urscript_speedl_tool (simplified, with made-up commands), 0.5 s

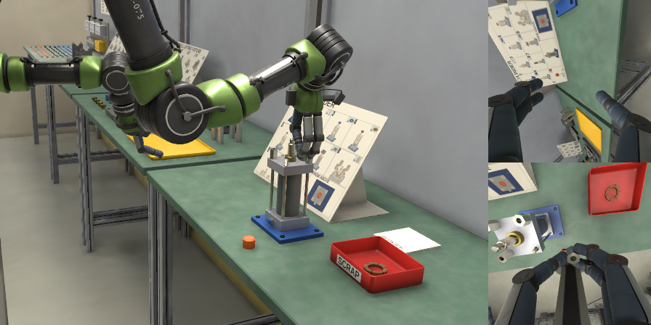R 140 339 1187, 0 100 0, 36 0 -93, 5, tips 0 -10 144, 12 14 146, -12 10 146. L -170 382 1393, 67 56 48, -64 77 0, 80, tips 0 49 145, 12 -48 147, -12 -48 147. Base. Camera 569, 1 30 95, 100 -4 0

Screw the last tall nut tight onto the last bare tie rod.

right: speedl(in_tool([-0.003, -0.115, 0.023, 0.00, -0.01, -0.39]), a=5)
right: rq_move(255)
right: set_thumb([0.000, 0.000, 0.000])
right: set_index([0.000, 0.000, 0.000])
right: set_middle([0.000, 0.000, 0.000])
left: speedl(in_tool([-0.001, 0.001, 0.000, 0.00, 0.00, 0.00]), a=5)
left: rq_move(93)
left: set_thumb([0.000, 0.000, 0.000])
left: set_index([0.000, 0.000, 0.000])
left: set_middle([0.000, 0.000, 0.000])
set_base([0.000, 0.000, 0.000])
